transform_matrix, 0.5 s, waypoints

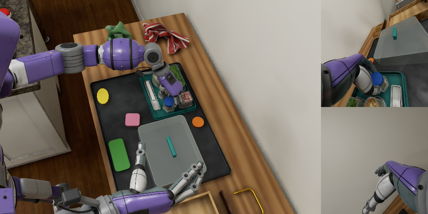R 461 -208 1378, 65 75 -13, 76 -64 7, 96, tips 15 -12 123, 21 106 124, 4 106 125, -13 107 122. L 632 188 921, -1 -1 -100, -56 83 0, 37, tips 15 -20 124, 24 -73 125, 6 -72 125, -10 -43 56. Base. Camera 361 -394 1897, 20 49 -85, 95 -32 4
right matrix: 0.032 0.763 0.646 0.461 0.148 -0.643 0.752 -0.208 0.988 0.072 -0.134 1.378; gripper: 0.096; thumb: 0.015 -0.012 0.123; index: 0.021 0.106 0.124; middle: 0.004 0.106 0.125; ring: -0.013 0.107 0.122
left matrix: -0.826 -0.563 -0.005 0.632 -0.563 0.826 -0.006 0.188 0.008 -0.002 -1.000 0.921; gripper: 0.037; thumb: 0.015 -0.020 0.124; index: 0.024 -0.073 0.125; middle: 0.006 -0.072 0.125; ring: -0.010 -0.043 0.056
base: 0.000 0.000 0.000

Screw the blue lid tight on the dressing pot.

right matrix: 0.030 0.768 0.640 0.461 0.149 -0.636 0.757 -0.208 0.988 0.073 -0.134 1.377
left matrix: -0.847 -0.531 -0.005 0.632 -0.531 0.847 -0.005 0.188 0.007 -0.001 -1.000 0.921; gripper: 0.041; thumb: 0.015 -0.019 0.124; index: 0.024 -0.075 0.125; middle: 0.006 -0.075 0.125; ring: -0.010 -0.042 0.056
